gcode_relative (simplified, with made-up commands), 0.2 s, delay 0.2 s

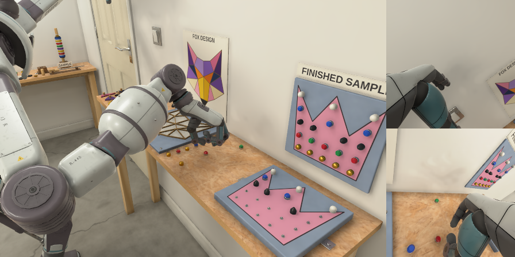R 631 -477 885, 0 -1 -100, 77 -63 0, 7, tips 24 39 133, 27 78 135, 9 55 93. L 561 94 1345, 36 3 -93, -93 1 -36, 119, tips 22 14 152, 30 -130 154, 6 -130 154. Base. Camera 249 -1147 1346, 39 80 -46, 89 -45 -3

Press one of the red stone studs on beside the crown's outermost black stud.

T1 G91 G1 X-0.1 Y0.6 Z-0.3 A-0.2 B-0.3 C0.0 S6.6
